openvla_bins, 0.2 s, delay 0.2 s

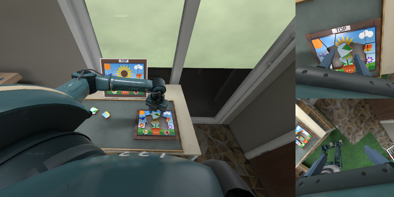R 444 36 87, 0 69 72, 85 38 -37, 110. L 48 86 627, 0 66 75, 90 33 -29, 56. Base. Head 32 46. Camera 1369, 0 -70 -72

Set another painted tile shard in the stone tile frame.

128 128 128 128 128 128 255 128 132 133 128 128 128 130 128 128 128 128 128
